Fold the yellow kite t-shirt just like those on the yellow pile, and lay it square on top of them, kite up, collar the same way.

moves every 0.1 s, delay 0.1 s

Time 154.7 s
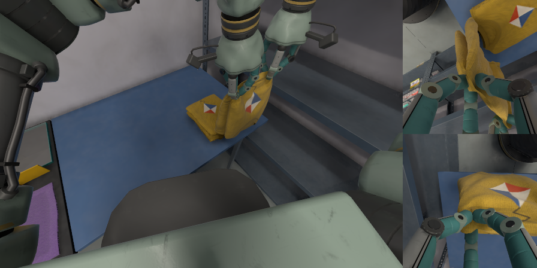C555 R547562343506600504401506489005t500496647i508508648m487510645e602515305 L519562323519597514440500580004t500515646i507497647m493497648e438514304 E488554

L500499498
hold
hold
hold
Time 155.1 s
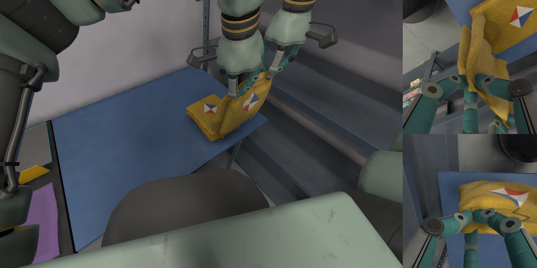C555 R547562343506600504401506489005t500496647i508508648m487510645e603515305 L519562323519597514440500580004t500515646i507497647m493497648e439514304 E488554

hold
hold
hold
hold
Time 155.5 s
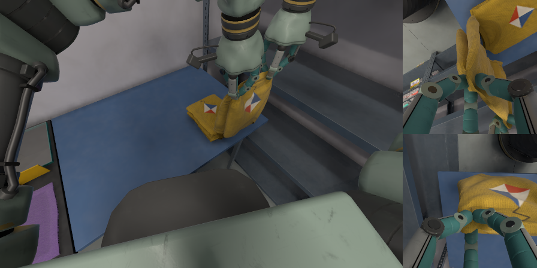C555 R547562343506600504401506489005t500496647i508508648m487510645e602515305 L519562323519597514440500580004t500515646i507497647m493497648e439514304 E488554

hold
hold
hold
hold
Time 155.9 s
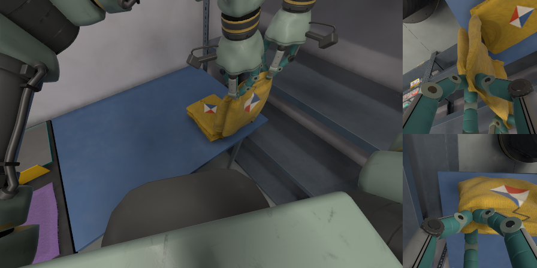C555 R547562343506600504401506489005t500496647i508508648m487510645e602515305 L519562323519597514440500580004t500515646i507497647m493497648e439514304 E488554

hold
hold
hold
hold
